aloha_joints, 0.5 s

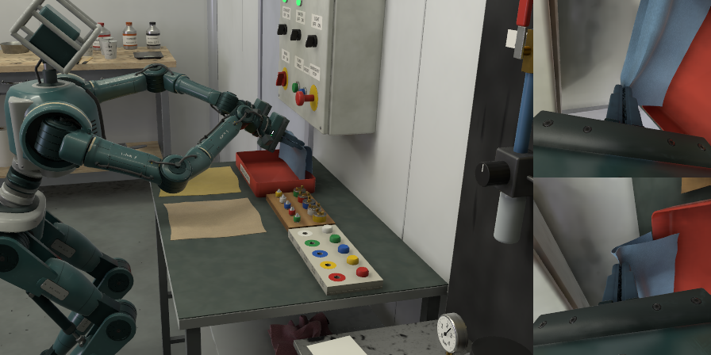R joints 68 11 -49 68 12 -64 -47, 746 -97 143, 88 0 -47, -47 -1 -88, 2. L joints 101 17 -109 69 -137 49 -10, 741 90 145, 89 1 -46, -46 -1 -89, 2. Torso joints 247. Base. Camera 197 -1794 679, 24 91 -34, 97 -25 1
[1.757, 0.291, -1.901, 1.202, -2.396, 0.859, -0.167, 0.02, 1.184, 0.186, -0.851, 1.181, 0.216, -1.117, -0.829, 0.02, 0.247, 0.000, 0.000, 0.000]

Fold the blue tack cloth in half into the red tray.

[1.757, 0.303, -1.882, 1.224, -2.167, 0.925, -0.319, 0.03, 1.183, 0.180, -0.832, 1.193, 0.349, -1.287, -0.892, 0.03, 0.247, 0.000, 0.000, 0.000]
